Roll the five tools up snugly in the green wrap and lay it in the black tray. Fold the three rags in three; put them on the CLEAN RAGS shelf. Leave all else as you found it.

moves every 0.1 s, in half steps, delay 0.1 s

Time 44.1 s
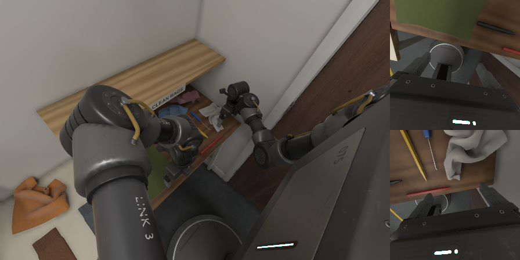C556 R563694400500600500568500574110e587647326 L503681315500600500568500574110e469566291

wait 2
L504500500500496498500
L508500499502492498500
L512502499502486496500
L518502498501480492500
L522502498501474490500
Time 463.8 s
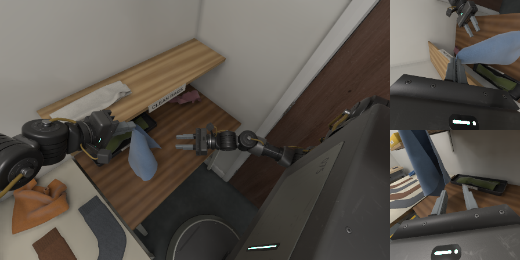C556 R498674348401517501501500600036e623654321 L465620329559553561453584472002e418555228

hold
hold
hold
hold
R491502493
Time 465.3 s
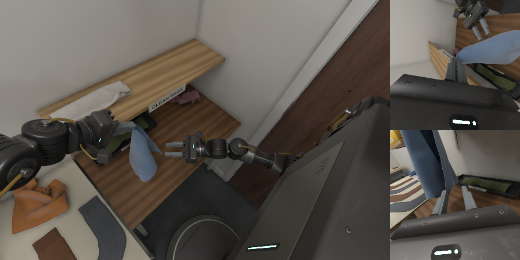C556 R488676340401517501501500600033e614658316 L465620328559553561453584472002e418555228

hold
hold
hold
hold
hold
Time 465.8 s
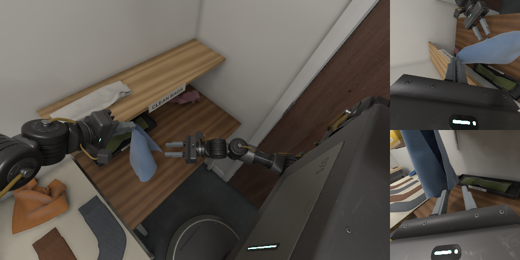C556 R488677340401517501501500600033e614658316 L465620328559553561453584472002e418555228

hold
hold
hold
hold
hold
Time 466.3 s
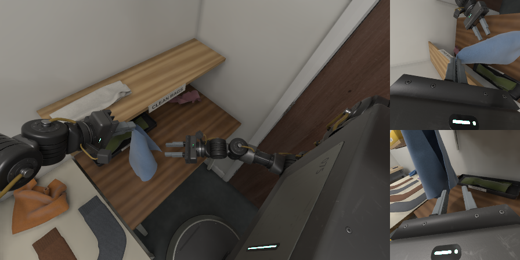C556 R488677340401517501501500600033e614658316 L465620328559553561453584472002e418555228

hold
hold
hold
hold
hold
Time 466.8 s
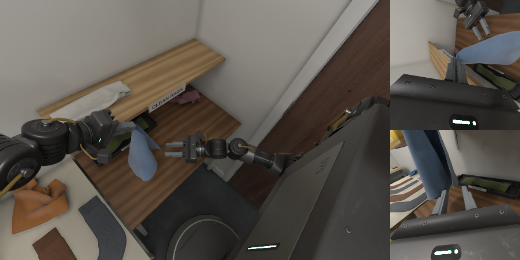C556 R488677340401517501501500600033e614658316 L465620328559553561453584472002e418555228

hold
hold
hold
R488498499
R474496499
R466496500
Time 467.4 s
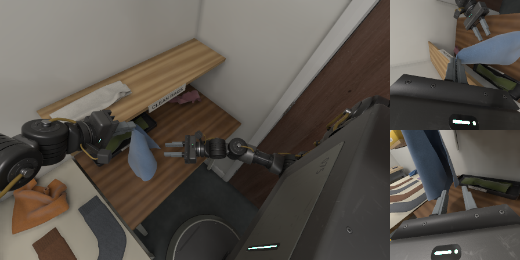C556 R486676340401517501501500600033e614658316 L465620328559553561453584472002e418555228

R466496498
R466496500
R470496499
R480496500
hold
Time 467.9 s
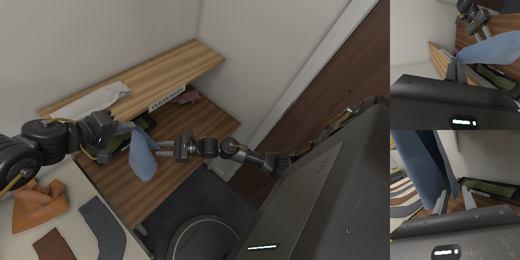C556 R478675340401517501501500600033e605659317 L465620328559553561453584472002e418555228

hold
hold
hold
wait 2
R500500500500500500467
hold
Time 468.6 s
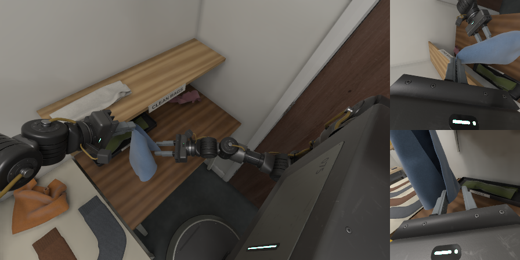C556 R477675340401517501501500600033e605659317 L465620328559553561453584472002e418555228

hold
hold
hold
hold
hold
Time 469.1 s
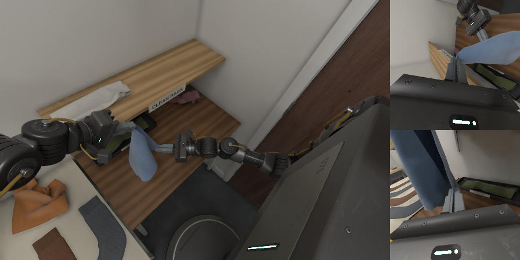C556 R477675340401517501501500600002e605659317 L465620328559553561453584472002e418555228

hold
hold
hold
hold
hold
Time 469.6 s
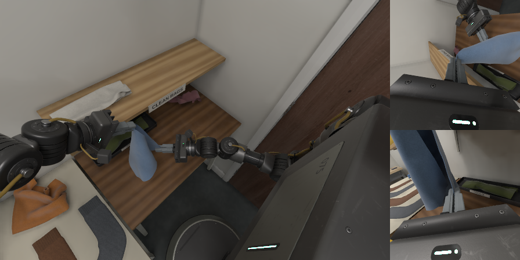C556 R477675340401517501501500600002e605659317 L465620328559553561453584472002e418555228

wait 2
R505496506 L498508500505500506500
R507492513 L494516501511500511500
R510488523500498498500 L492524499518498516500
R513484531 L488530499522496522500
R516482535502498498500 L488534497527496525500
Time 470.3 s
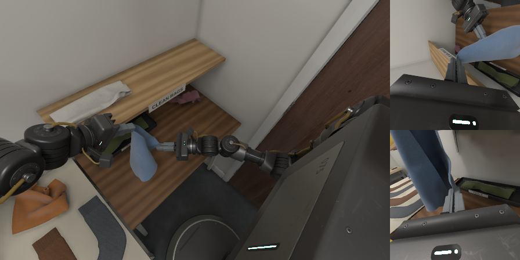C556 R479674343402518500500500600002e606658320 L464624328555552566447582479002e417558226

R515482533502498498500 L486536499527496525500e494530484
R515482533500498498500e509490525 L488536499527496525500e497532488
R515482531500498498500 L486534499527496525500e496538484
R513482531 L488536499525496528500e498554482
R511478531500498498500e507490531 L488532501525494528500e498558478
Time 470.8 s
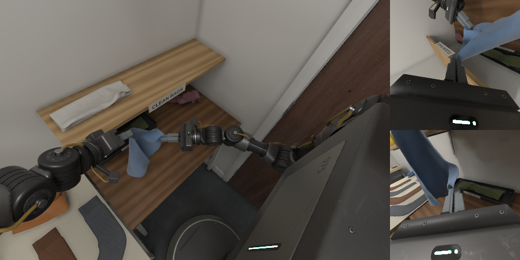C556 R483669351402519499499500600002e609655327 L460633328541546579430571495002e416568222

R511480531 L488532503523494528500e501552486
R511480531500498498500 L488532503521494530500e503550494
R509478529 L491526507519494530500e504540496
R507478529 L491528507517494530500
R507476529500498498500 L491526509517494532500
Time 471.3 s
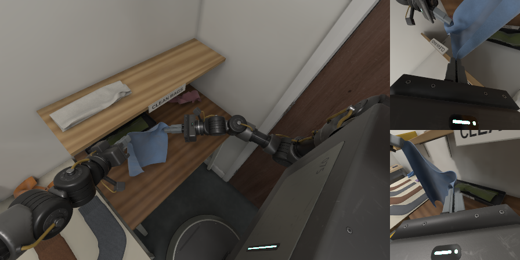C556 R486664359402521498498500600002e610653335 L457640329526539588414551503002e417579221

R507474527 L491526509515494533500
R505472528 L491526509515492533500
R505472530500498498500 L493524511513492533500
R505472530 L493522511514492535500
R505470532 L493520511513492533500
